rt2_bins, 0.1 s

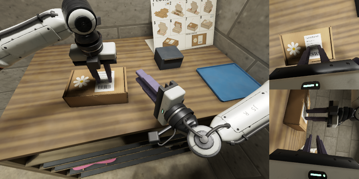R 452 -40 968, 89 45 -6, 7 0 100, 20. L 505 100 909, 21 0 -98, 3 -100 1, 36. Base. Head -3 50. Camera 147 -4 1263, 64 -3 -77, -5 -100 0

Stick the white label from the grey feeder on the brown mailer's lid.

0 128 128 128 128 128 128 215 119 128 128 128 128 128 184 128 128 128 128 128
